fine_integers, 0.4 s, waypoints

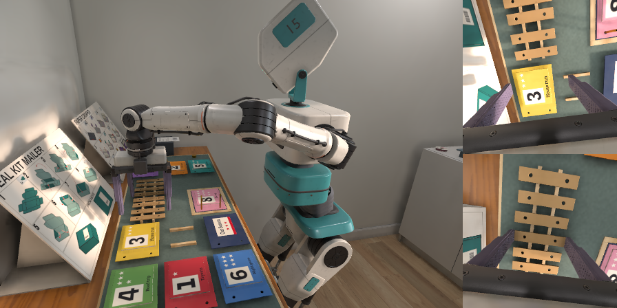R 593 -27 30, 0 0 -100, -100 -3 0, 105. L 586 186 92, 0 0 -100, -100 -3 0, 117. Base. Camera 503 885 505, -21 -91 -35, -98 21 3
59280,-2719,2962,22515,-21873,60,10460,58583,18616,9157,-22510,21913,-19,11707,0,0,0

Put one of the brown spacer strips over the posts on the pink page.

55247,-1942,7513,22506,-21865,23,9860,58577,18617,9162,-22534,21900,-30,11707,-3,-1,-2
